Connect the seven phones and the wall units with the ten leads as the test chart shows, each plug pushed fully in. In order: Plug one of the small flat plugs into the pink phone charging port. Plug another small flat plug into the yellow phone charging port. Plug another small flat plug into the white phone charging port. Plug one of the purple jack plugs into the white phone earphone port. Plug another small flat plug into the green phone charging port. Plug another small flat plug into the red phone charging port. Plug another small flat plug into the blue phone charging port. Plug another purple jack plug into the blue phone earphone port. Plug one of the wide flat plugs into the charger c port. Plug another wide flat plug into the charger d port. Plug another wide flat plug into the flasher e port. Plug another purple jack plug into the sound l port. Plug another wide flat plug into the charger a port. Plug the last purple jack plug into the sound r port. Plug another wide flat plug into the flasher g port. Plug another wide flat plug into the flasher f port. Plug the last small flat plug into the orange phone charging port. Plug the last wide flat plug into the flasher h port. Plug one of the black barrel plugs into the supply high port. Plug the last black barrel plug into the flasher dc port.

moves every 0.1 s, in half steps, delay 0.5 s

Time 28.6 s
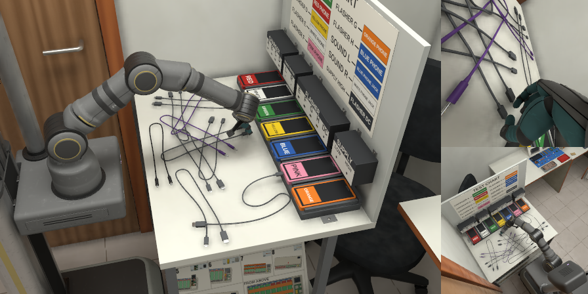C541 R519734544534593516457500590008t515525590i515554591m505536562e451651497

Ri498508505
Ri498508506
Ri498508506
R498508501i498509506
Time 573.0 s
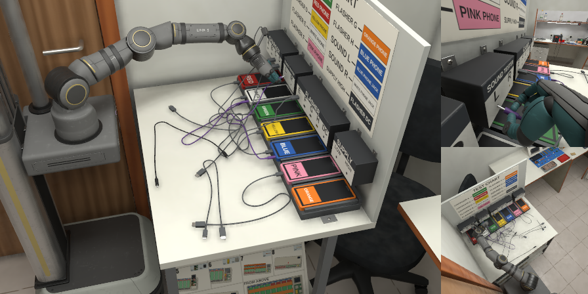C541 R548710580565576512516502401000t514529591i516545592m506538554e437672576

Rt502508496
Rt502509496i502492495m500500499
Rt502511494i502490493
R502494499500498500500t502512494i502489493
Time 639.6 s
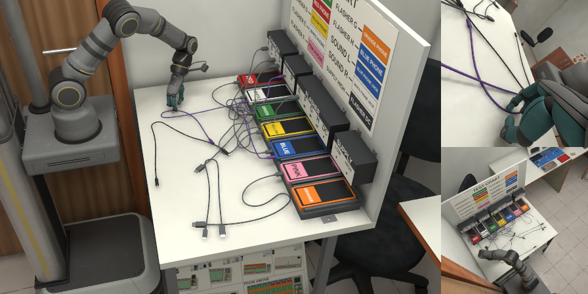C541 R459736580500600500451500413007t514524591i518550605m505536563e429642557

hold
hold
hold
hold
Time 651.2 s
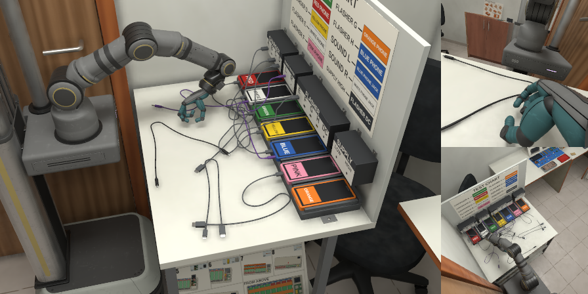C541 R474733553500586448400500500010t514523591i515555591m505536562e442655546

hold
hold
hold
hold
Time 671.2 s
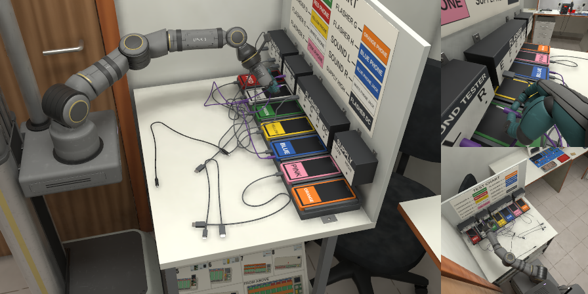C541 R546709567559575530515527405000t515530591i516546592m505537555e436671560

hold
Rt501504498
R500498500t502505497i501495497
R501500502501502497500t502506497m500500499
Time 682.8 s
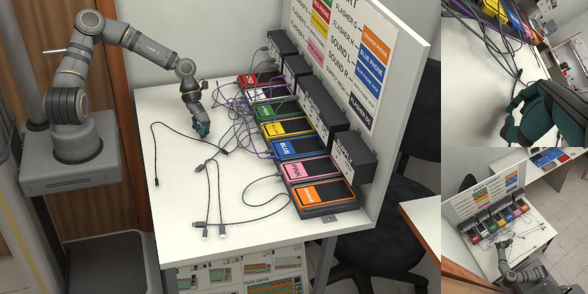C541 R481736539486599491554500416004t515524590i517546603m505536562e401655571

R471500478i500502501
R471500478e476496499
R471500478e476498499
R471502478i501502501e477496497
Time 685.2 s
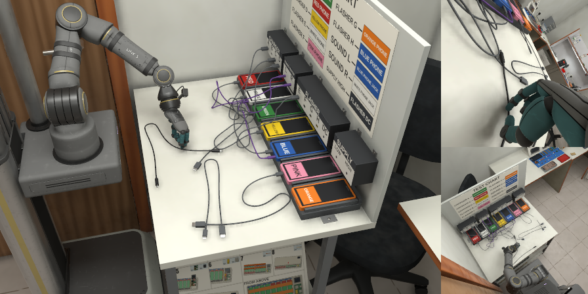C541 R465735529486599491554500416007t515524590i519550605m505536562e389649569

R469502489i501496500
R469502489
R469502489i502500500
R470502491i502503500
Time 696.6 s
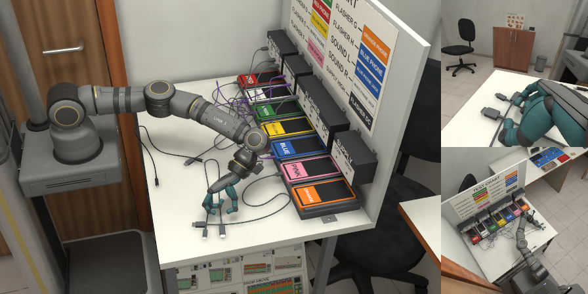C541 R498732452504579439400500494015t514520590i514559591m505537563e456688523

R500524489m500500501
R501518497m500500502
R502510499
hold
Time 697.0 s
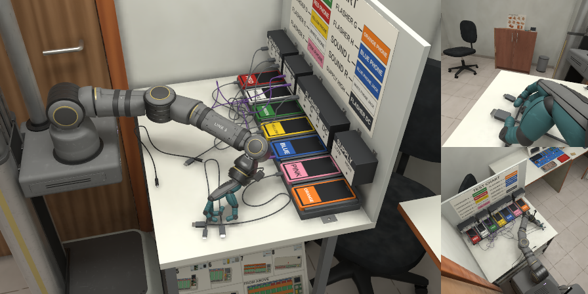C541 R499735446504577437400500494011t514523590i514556591m505537562e456690518

R500504500
hold
hold
Rt499499500i499501500
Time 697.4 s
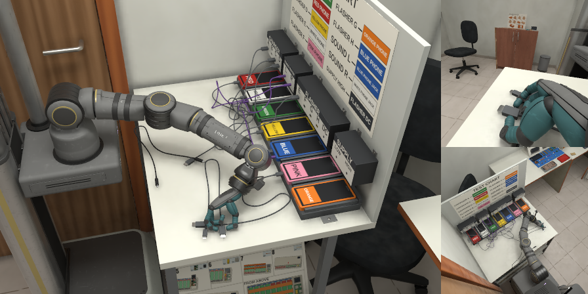C541 R499739443504577436400500494011t514523591i515556592m505536562e456692515

hold
Rt500505500i500495500
hold
Rt500504500
Ri501495500
Rt500500499i501497499
Rt500508496i501491495m500500498
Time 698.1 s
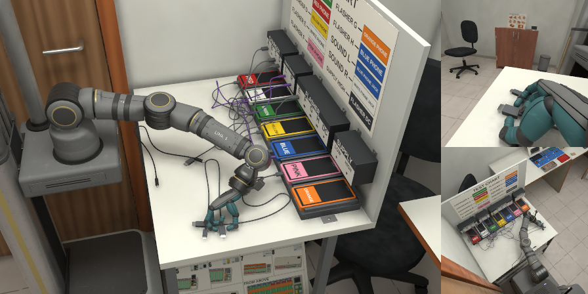C541 R499739443504577436400500493011t515522590i514556591m505536562e456692515

Rt501515492i503485491m500500497
Rt501516492i503485491
Rm500500497
Ri503484491
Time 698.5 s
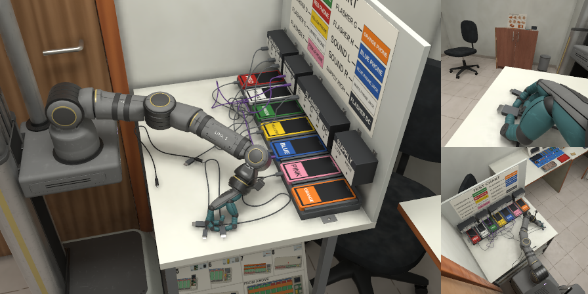C541 R499739443504577436400500494006t515526591i515551592m505536562e456692515

R500500500m500500497
R500494500t501516491
R500486500
R499474498t501515492i502485491m500500498
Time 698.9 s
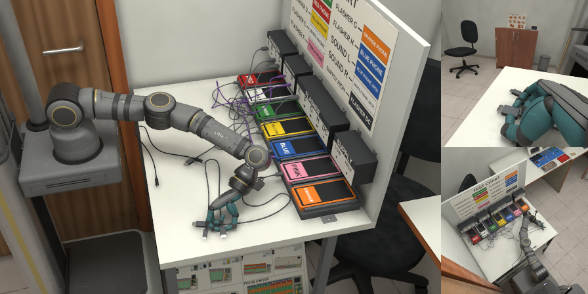C541 R499739443504577436400500493005t515526590i515551591m505537560e456693515

R500464500t500511495i501489494m500500498
R500458500t500508497i501491496m500500498
R500462500t500508496m500500498
hold
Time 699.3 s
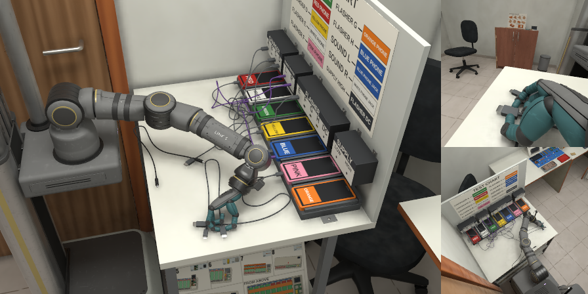C541 R499738443504577436400500493005t515526590i516551592m505537557e456692515

Rm500501498
hold
hold
hold
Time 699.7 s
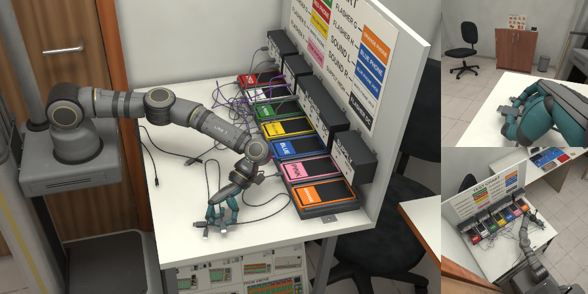C541 R499733443504577436400500494005t515526591i515551592m505537555e456690516

hold
hold
R498500501
hold
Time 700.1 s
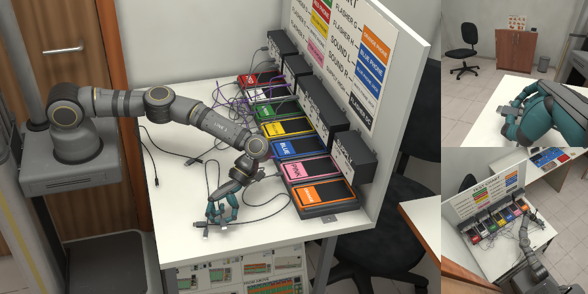C541 R499731443504577436400500494005t515526591i516550592m505538552e456688517

hold
hold
hold
hold
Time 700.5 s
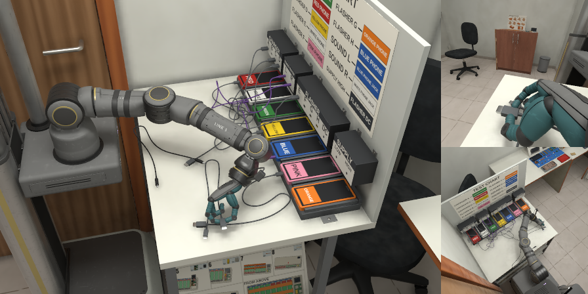C541 R499731443504577436400500494005t515526591i516550592m505538552e456688517

R501496502500498500500
R507484512500490500500e497500528
R516470526498480501500e494490553
R526456545497466499500e491482580
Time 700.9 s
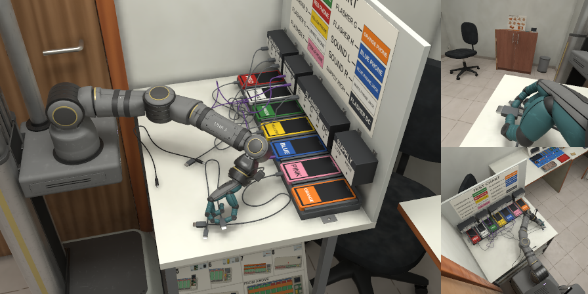C541 R499731443504577436400500494005t515526591i516550592m505538552e456688517

R532448560497458499500e482476595
R534446570497454499500
R537450576498452501500t502508496
R538456579498452501500
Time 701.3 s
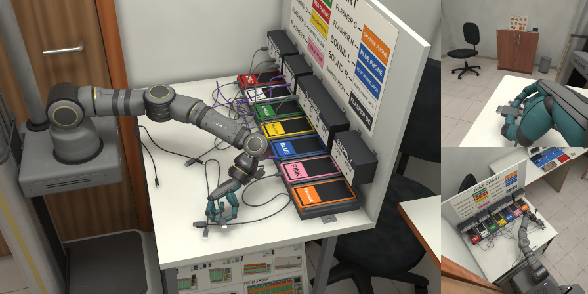C541 R499729444506577436400500490005t515526591i516550592m505538552e456688518

R540460583497454499500
R541466585497454499500
R541470585497454499500
R542474587497454499500
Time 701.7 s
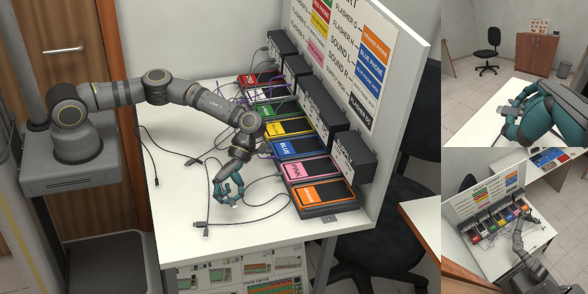C541 R505721455522576439406500466005t515526591i516550592m505538552e453685533

R543478586497454499500
R543482586499454498500
R545484585499454498500
R547486584499454498500
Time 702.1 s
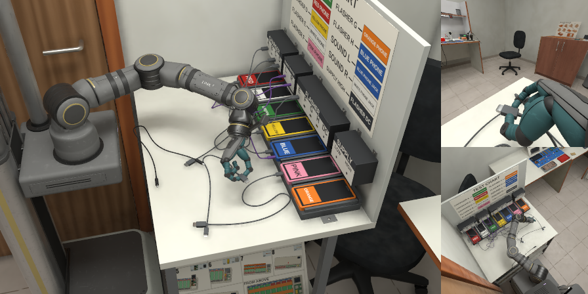C541 R513714469539575446419500441005t516526591i516550592m505538552e447680547

R549490583499454498500
R551492583499452498500
R552494580499452498500e477492518
R553494577499450498500
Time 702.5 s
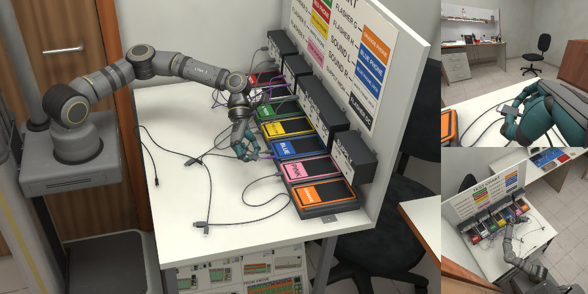C541 R521711485553574459439500421005t516526591i516550592m505538552e440677557

R555496572499452498500t500510496i501491495
R556498565501450497500t500512494i501489493
R558498558501452497500t501514493i502487492
R562500554501458497500t501515492i503486491
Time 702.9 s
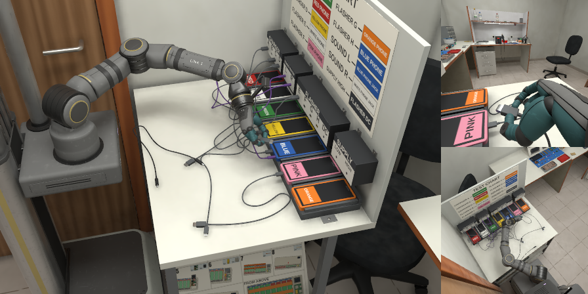C541 R532709502564573477467499406005t516526591i516550592m505538552e434674562

R567498550501466497500t501517491i503485490
R564500538i504484490
R554500525i503484489
R534500514500496500500
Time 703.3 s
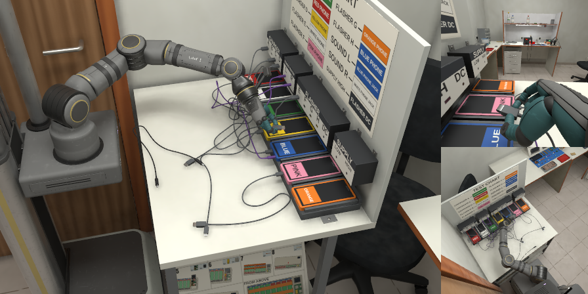C541 R540708513568573494492499400006t516526591i515550592m505538552e433672563

hold
Rt501516492i503485491
Rt501511495i502489494
Rt500508496i501492495
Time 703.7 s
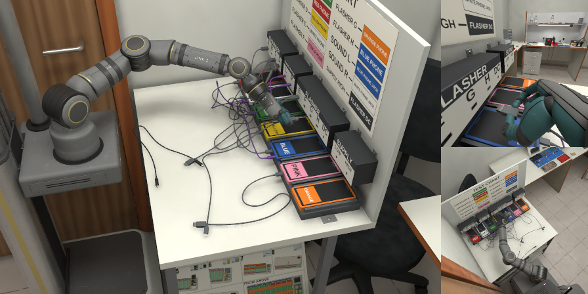C541 R552708522569572506510499401005t516526591i515550592m505538552e436671559

hold
hold
hold
hold
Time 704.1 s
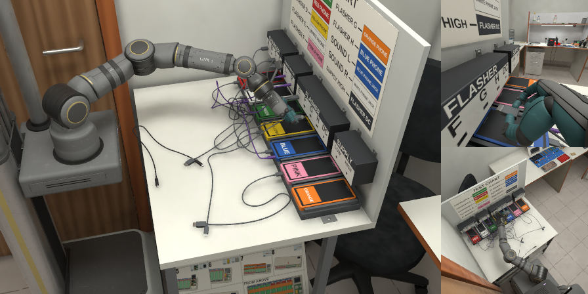C541 R555708523569572507511499401005t516526591i515550592m505538552e440673556

R508500499499496503500
R518498501496490506500
R527498502495484509500
R528496503493484509500
R520496500496488506500
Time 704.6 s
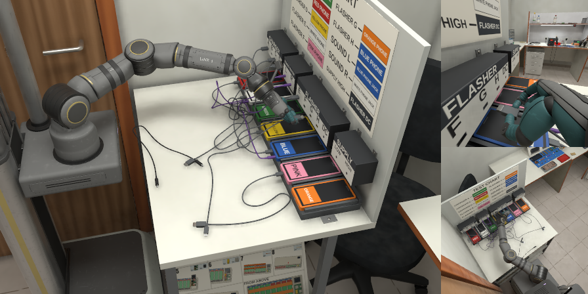C541 R555708523569572507511499401006t516526591i515550592m505538552e440673556

hold
hold
hold
hold
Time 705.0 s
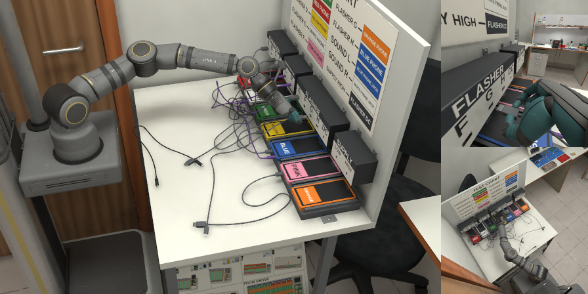C541 R557708524566575510517498402006t516526591i515550592m505538552e442673553

hold
hold
hold
hold
hold
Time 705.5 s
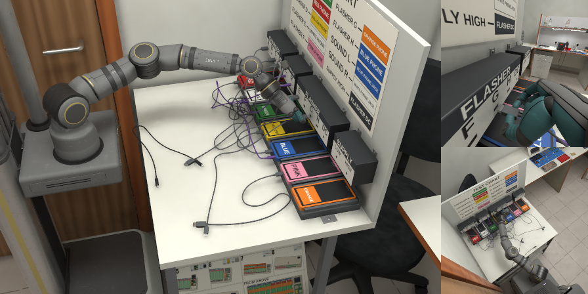C541 R559708524564576511521497402006t516526591i515550592m505538552e444672550

hold
hold
hold
hold
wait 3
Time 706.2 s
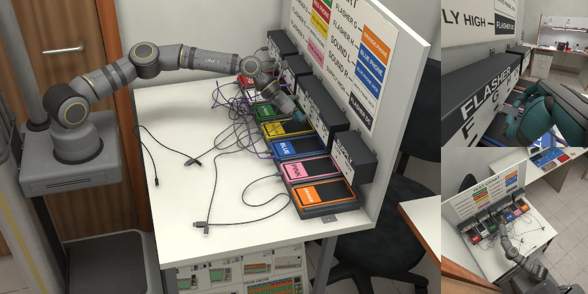C541 R559708524564576511521497402006t516526591i515550592m505538552e444672551

hold
hold
hold
hold
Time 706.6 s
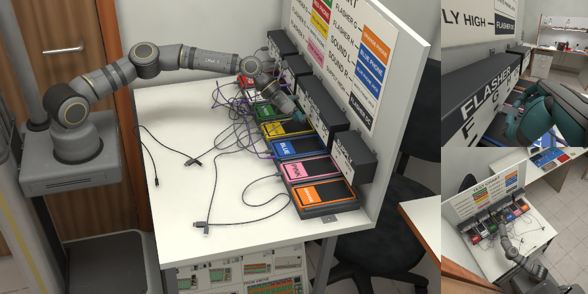C541 R559708524564576511521497402006t516526591i515550592m505538552e444672551

hold
hold
hold
hold
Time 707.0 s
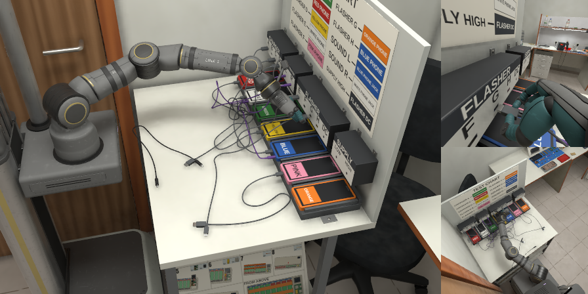C541 R559708524564576511521497402006t516526591i515550592m505538552e444672551

hold
hold
hold
hold
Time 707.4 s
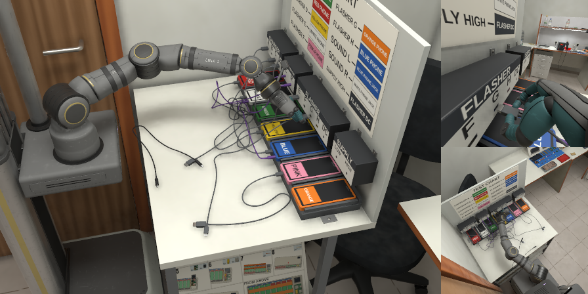C541 R559708524564576511521497402006t516526591i515550592m505538552e444672551

hold
hold
hold
hold
